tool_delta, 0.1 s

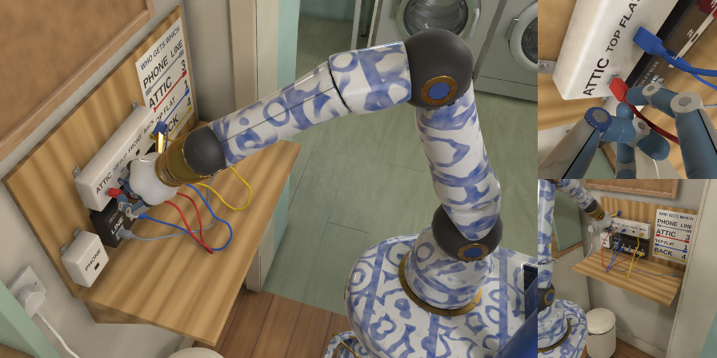R -263 644 563, -70 67 24, 64 74 -21, 15, tips 0 28 101, 9 2 142, -9 2 142. Base. Camera 827, 0 73 68, 100 0 0

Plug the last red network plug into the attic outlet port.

R501493507500500500498t500500500i484495490m516495490 B500500500
